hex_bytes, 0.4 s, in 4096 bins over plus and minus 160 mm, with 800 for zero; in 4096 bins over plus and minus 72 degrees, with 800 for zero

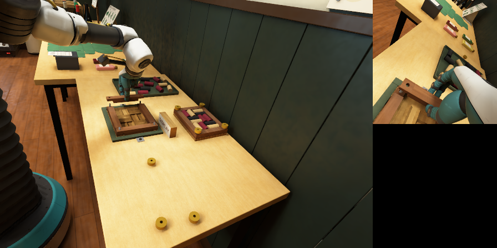R -188 364 726, -3 100 2, -44 -3 90, 18, tips 15 30 124, 24 62 126, 6 63 125, -10 42 56, -22 42 51. Base. Camera 430, 8 53 84, 99 -15 0

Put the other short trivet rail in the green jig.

7FA7FE84D7FC805801F8B800800800800800800800800800800800800800800800800800800
